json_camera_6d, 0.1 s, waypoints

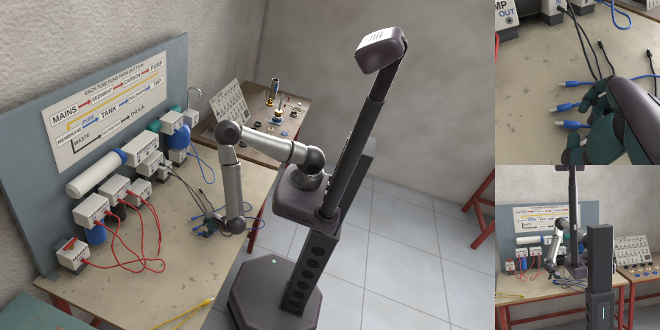R -193 284 1393, -62 65 45, -11 -63 77, 16, tips 17 25 106, 17 69 108, 6 43 74, -10 40 66, -21 39 59. Base. Camera 1161, 14 -78 -62
{"arm": {"position": [-0.193, 0.284, 1.393], "rotation": [-0.781, -0.423, -0.459, -0.107, -0.634, 0.766], "gripper": 0.016, "thumb": [0.017, 0.025, 0.106], "index": [0.017, 0.069, 0.108], "middle": [0.006, 0.043, 0.074], "ring": [-0.010, 0.040, 0.066], "little": [-0.021, 0.039, 0.059]}, "base": [0.000, 0.000, 0.000]}

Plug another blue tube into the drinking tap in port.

{"arm": {"position": [-0.208, 0.301, 1.425], "rotation": [-0.770, -0.328, -0.547, -0.252, -0.631, 0.733], "gripper": 0.012, "thumb": [0.018, 0.029, 0.104], "index": [0.019, 0.062, 0.105], "middle": [0.006, 0.043, 0.073], "ring": [-0.010, 0.040, 0.065], "little": [-0.021, 0.039, 0.058]}, "base": [0.000, 0.000, 0.000]}
